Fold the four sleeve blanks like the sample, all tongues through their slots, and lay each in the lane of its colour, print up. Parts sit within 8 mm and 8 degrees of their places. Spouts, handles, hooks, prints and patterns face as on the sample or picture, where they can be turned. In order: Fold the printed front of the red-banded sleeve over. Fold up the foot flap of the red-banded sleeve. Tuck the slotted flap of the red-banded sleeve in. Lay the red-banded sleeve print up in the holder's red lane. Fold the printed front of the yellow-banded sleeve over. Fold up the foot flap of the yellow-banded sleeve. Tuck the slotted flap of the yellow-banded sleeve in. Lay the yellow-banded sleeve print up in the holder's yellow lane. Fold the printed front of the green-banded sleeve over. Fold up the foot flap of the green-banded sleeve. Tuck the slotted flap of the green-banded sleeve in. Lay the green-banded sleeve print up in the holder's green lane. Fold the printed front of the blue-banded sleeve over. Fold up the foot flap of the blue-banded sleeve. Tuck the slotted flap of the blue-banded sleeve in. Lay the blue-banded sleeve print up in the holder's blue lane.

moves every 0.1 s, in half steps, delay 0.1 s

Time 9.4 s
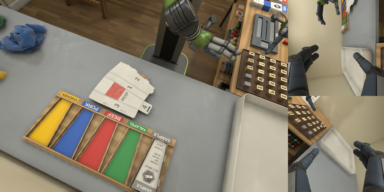C564 R585608343588528462499421438089t500446646i512553647m488553647e521561437 L645609364432515428516599505089t500554645i512448647m488448647e609575452

hold
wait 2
R498496504
R497496506 L496496505
hold
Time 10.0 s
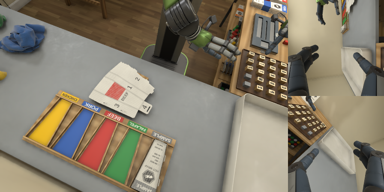C564 R585608343588528462499421438089t500446646i512553647m488553647e521561437 L645609364432515428516599505089t500554645i512448647m488448647e610575452

hold
hold
L499498503
B502498498
B507491494
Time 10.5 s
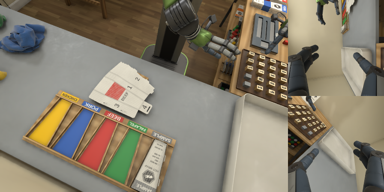C564 R585607343588529462499421438089t500446646i512553647m488553647e520562437 L645609364432515428516599505089t500554645i512448647m488448647e609575452

B514481489
B521472484
B528464479
B533457474
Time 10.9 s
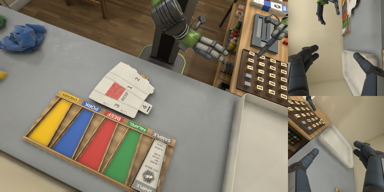C564 R571607340587529459497421439089t500446646i512553647m488553647e511562436 L631609359429515431516599505089t500554645i512448647m488448647e600575449

B537451471
B539448468
B540446467
B540445467
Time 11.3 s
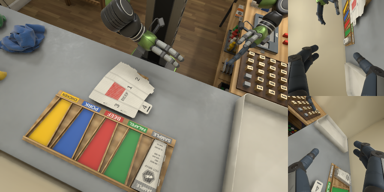C564 R532608332583528452491421439089t500446646i512553647m488553647e483562434 L594609346423515437517599503089t500554645i512448647m488448647e573575439

R501496506500500500500 B540447468
B538450470
B534455473
B529461477
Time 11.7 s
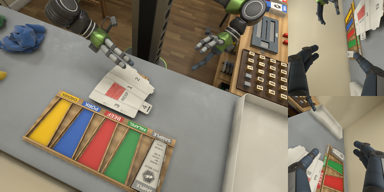C564 R492607329578528444486421440089t500446646i512553647m488553647e453562435 L555609337418515445517599502089t500554645i512448647m488448647e543575431

B523470481
B517478486
B510487492
hold
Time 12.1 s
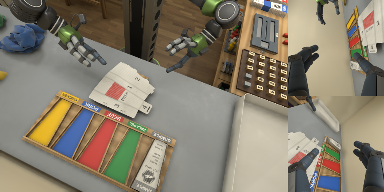C564 R469607329575528441483421441089t500446646i512553647m488553647e434562437 L533608334416515449517598501089t500554645i512448647m488448647e523575428

hold
hold
hold
hold
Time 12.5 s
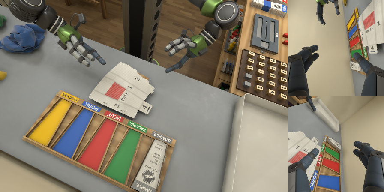C564 R470607329575529440483421441089t500446646i512553647m488553647e432562437 L534609334415515449517599501089t500554645i512448647m488448647e521575428

hold
hold
hold
hold
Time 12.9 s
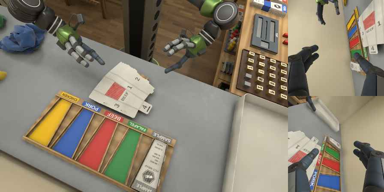C564 R469607329575528440483421441089t500446646i512553647m488553647e432562437 L532609334415515449517599501089t500554645i512448647m488448647e521575428

R502498503
B495500497
B487500493
B482500490
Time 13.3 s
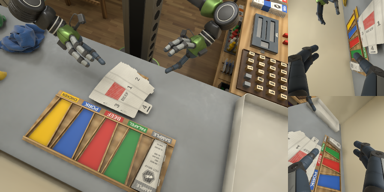C564 R469608330575529440482422440089t500446646i512553647m488553647e432562437 L533609334415515449517599501089t500554645i512448647m488448647e522575428

B488500494
hold
hold
L492504491
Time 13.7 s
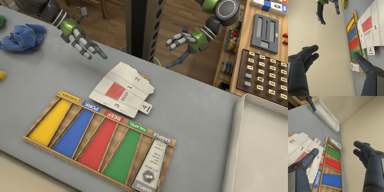C564 R471606336574528439482421441089t500446646i512553647m488553647e434562443 L534608339414515451517599500089t500554645i512448647m488448647e524575432

hold
hold
hold
hold
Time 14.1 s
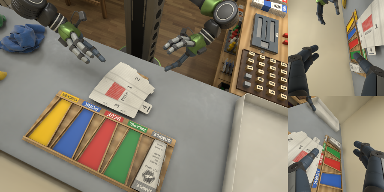C564 R469608333574529439481422441089t500446646i512553647m488553647e434562442 L533609336414515451517599501089t500554645i512448647m488448647e524575431

hold
hold
hold
hold
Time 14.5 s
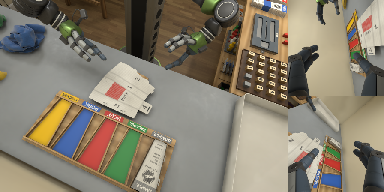C564 R470607334574529439482421441089t500446646i512553647m488553647e434562442 L533608338414515451517599501089t500554645i512448647m488448647e524575432

hold
R500500504 L500500504
R501510506e499512498 L500510504e500512500
R500526504e499526498 L500526504e500528500
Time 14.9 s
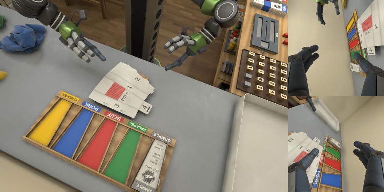C564 R469608334574529439482421441089t500446646i512553647m488553647e434562442 L533609337414515451517599501089t500554645i512448647m488448647e524575432

R499542503e499542498 L499542503e500544500
R498556501e500548496 L498556501e502550499
R498562501e500550496 L498562501e502552499
R499558503e501550497 L499558503e502552499
